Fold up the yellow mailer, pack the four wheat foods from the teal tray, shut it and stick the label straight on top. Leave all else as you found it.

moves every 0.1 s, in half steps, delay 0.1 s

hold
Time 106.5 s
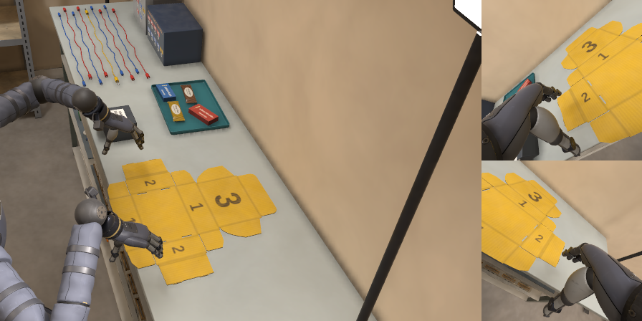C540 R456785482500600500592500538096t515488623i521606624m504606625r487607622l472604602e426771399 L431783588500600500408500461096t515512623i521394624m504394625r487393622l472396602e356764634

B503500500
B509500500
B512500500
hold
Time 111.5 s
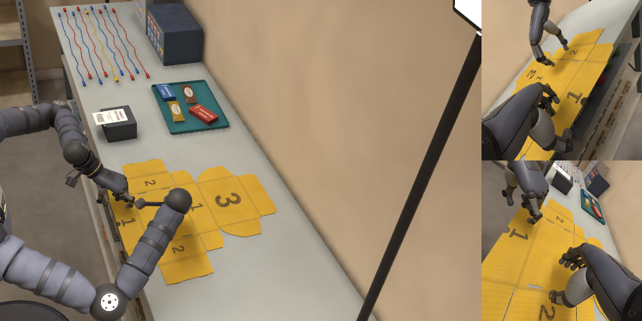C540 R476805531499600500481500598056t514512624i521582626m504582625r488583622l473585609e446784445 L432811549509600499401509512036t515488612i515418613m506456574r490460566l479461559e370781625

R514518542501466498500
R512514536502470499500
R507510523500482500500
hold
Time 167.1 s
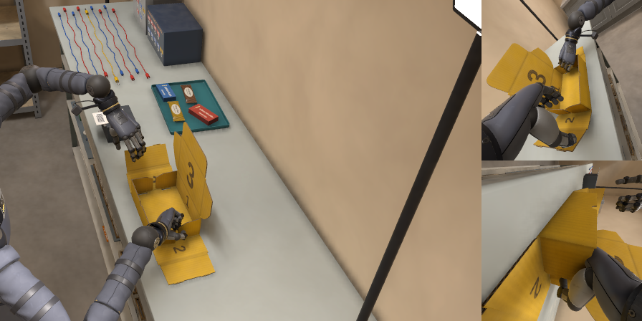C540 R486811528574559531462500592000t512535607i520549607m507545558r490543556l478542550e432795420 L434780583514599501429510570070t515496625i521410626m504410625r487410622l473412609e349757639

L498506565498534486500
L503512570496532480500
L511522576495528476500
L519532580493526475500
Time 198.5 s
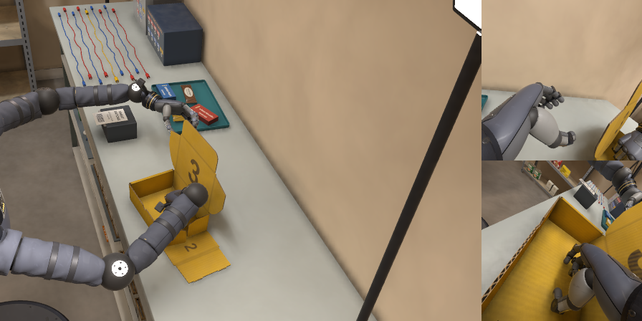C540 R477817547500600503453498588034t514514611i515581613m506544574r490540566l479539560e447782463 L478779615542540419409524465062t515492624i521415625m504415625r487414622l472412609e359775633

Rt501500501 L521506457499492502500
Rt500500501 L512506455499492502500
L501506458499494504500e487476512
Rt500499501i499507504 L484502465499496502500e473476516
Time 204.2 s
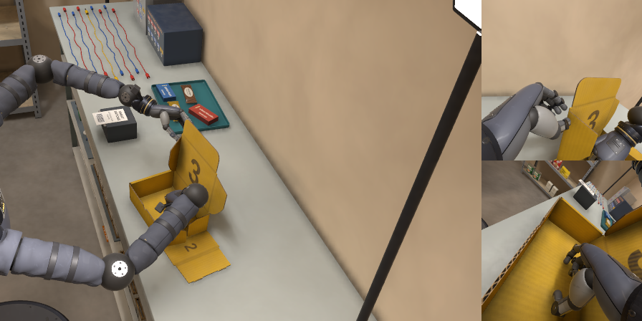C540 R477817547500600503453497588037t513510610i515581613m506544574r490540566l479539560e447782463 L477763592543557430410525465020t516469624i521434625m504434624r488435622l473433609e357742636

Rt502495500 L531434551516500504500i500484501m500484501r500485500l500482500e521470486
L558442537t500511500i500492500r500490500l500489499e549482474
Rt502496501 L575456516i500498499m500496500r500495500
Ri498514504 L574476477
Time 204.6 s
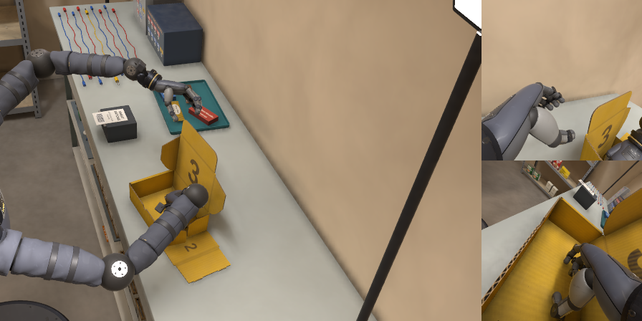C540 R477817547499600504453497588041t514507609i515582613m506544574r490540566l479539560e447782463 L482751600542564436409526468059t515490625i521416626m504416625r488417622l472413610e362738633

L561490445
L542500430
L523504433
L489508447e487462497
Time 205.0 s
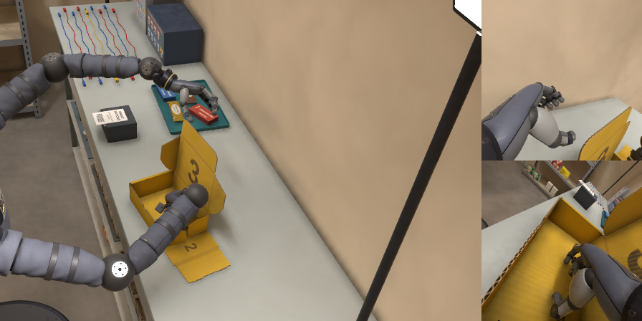C540 R477817547499600504452497588041t514507609i515582613m506544574r490540566l479539560e447782463 L494746590541564435409526468061t515491624i521415625m504415625r488414622l472412609e374735625

L461510459
Rt501496500 L447510467
L447514467
L453524467t500501500
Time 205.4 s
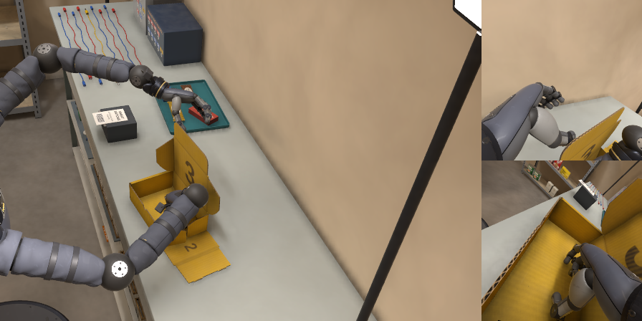C540 R477817547499600503452497588042t514506609i515582613m506544574r490540566l479539560e447782463 L485747579542564436409527467061t515491624i521415625m504415625r488414622l472412609e366724626

Rt501496501 L461536472e470444488
L472546481
L483556484t499503500
Rt502496501i500514504 L492560492t498505500
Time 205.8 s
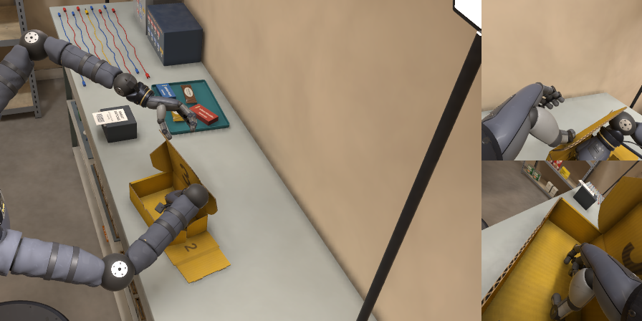C540 R477817547499600504453497588043t514505609i515582613m506544574r490540566l479539560e447782463 L476753573542564435409527467056t517486624i521415625m504415625r488414622l472412609e361711620

Rt502496501 L500558500t496511500e518462460
L507550504t493517500e518494482
Rt502499500 L512540505t490520500e515498487
Rt502496501 Lt486522500e513494486
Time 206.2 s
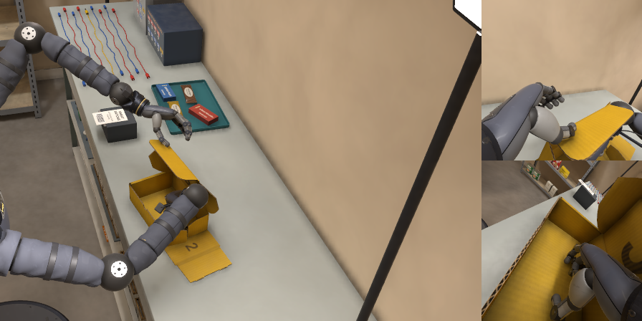C540 R477817546500600503453497588044t514504609i515583613m506544574r490540566l479539560e447782463 L474759573542563435409527467050t525480623i521415625m504415625r488414622l472412609e362707617

Rt501499501i500512504 Lt485524500
Rt502496501 Lt483525499
Rt501499501 Lt481526498
Rt502496501i501512504 Lt479527497
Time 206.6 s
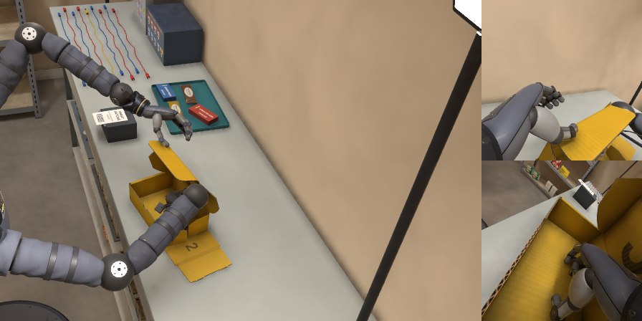C540 R477817546500600504453497588044t514504609i514583613m506544574r490540566l479539560e447782463 L474759573543563435410527467053t524483624i521415625m504415625r488414622l472412609e363707617

Lt477528496
Lt476527495
Lt476525494
Rt502500501i502506504 Lt476517493
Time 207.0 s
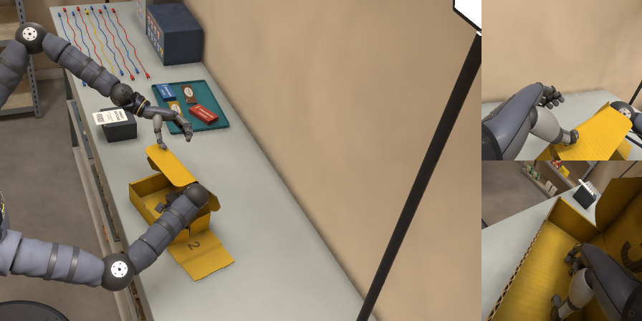C540 R477817547500600504453496588049t513502609i514589613m506544574r490540566l479539560e447782463 L474759572542563435409526467069t520499624i521415625m504415625r488414622l472412609e363706616

Ri502502503 Lt476511494
Ri503498503 Lt477504495
Rt503500500i503496503 Lt478501495
Rt503497500i503494503 Lt478498495
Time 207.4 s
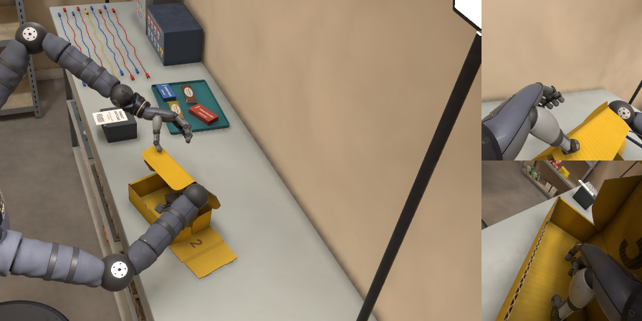C540 R477817547500600504453496588050t513503609i514593614m506544574r490540566l479539560e447782463 L474760571542563434409525466076t517506623i521415625m504415625r488414622l472412609e363706615

Rt503497501i503491503 Lt479495496
Rt503500501i503490503 Lt481496496
Ri503488503 Lt483496497
Ri503486502 Lt486495498
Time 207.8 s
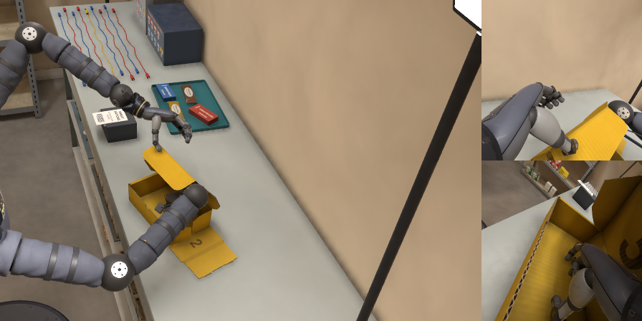C540 R477817547499600504453496588051t514503609i514592614m506544574r490540566l479539560e447782463 L474760571541563434409525466074t515504622i521415625m504415625r488414622l472412609e363706616

Ri503484502 Lt489495499
Ri503482501 Lt487494499
Ri503480501 Lt487494499
Ri503479500 Lt488494499
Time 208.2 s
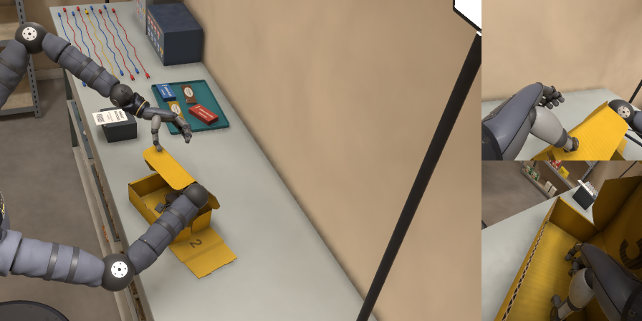C540 R477817547499600504453496588050t514503609i514592614m506544574r490540566l479539560e447782463 L474760571541564435409525467072t518502622i521415625m504415625r488414622l472412609e363706616

Ri503477500 Lt490494499
Ri503477499 Lt491494499
Rt502497501 Lt493493499
Rt502500501i502485500
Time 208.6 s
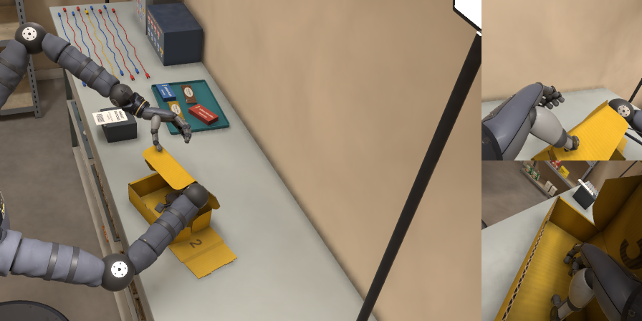C540 R477817547500600503453497588043t514503609i516578612m506544574r490540566l479539560e447782464 L474760572541564435409525467070t520499623i521415625m504415625r488414622l472412609e362707617

Rt502497501i501492501 Lt491495500
Rt502501501i500497502 Lt491496500
Rt502500501i500500503 Lt492496500
Ri499503503 Lt492497500
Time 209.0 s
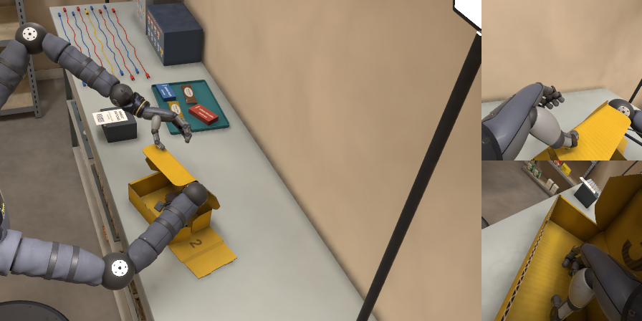C540 R477817547501600501453499588040t514503609i517571611m506544574r490540566l479539560e448782464 L474760572541564435409525467062t522492622i521415625m504415625r488414622l472412609e363707617

Rt502497501i499505504 Lt490497500
Rt502501501i499507504 Lt489497500
Ri498510505 Lt489497501
Ri498513505 Lt488498501
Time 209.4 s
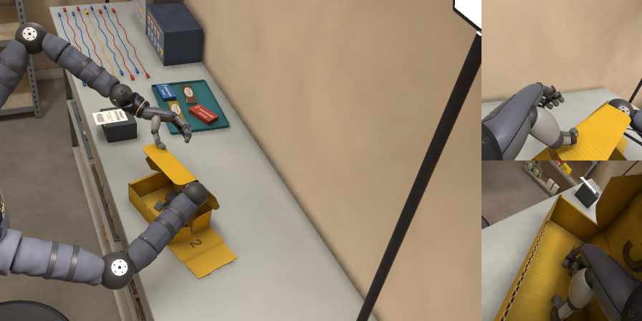C540 R477817547501600501453499588040t514503609i517571611m506544574r490540566l479539560e448782464 L473760572541563435409526467059t523489622i521415625m504415625r488414622l472412609e363707617

Rt502497501i498515505 Lt488499501
Rt502500501i498517505
Rt503497501i498519505 Lt488500501
Rt502500501i498521505 Lt487500501
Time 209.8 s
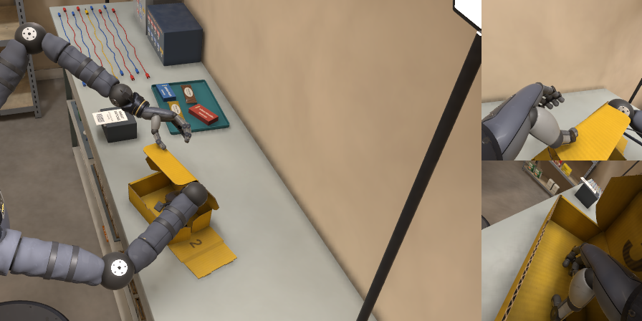C540 R477817546501600501453499588040t513504609i516572611m506544574r490540566l479539560e448782464 L473760572541563435409526467059t522489623i521415625m504415625r488414622l472412609e363707617

Rt503497501i498523505 Lt487501500
Rt503499501i498525505 Lt486501500
Rt503497501i498526504
Ri498526504 Lt486501500
